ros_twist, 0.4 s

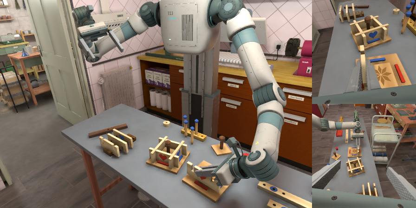R 499 -158 1302, 17 77 -62, 95 -30 -11, 128. L 543 329 893, -12 -79 -60, -99 15 0, 11. Base. Camera 1122 599 1491, -70 -57 -43, -60 80 -7

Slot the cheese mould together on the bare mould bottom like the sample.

right_twist: {linear: {x: 0.000, y: 0.000, z: 0.000}, angular: {x: 0.00, y: 0.00, z: 0.00}}
right_gripper: {position: 0.128}
left_twist: {linear: {x: 0.000, y: 0.000, z: -0.024}, angular: {x: 0.00, y: 0.00, z: 0.00}}
left_gripper: {position: 0.000}
cmd_vel: {linear: {x: 0.000, y: 0.000}, angular: {z: 0.000}}
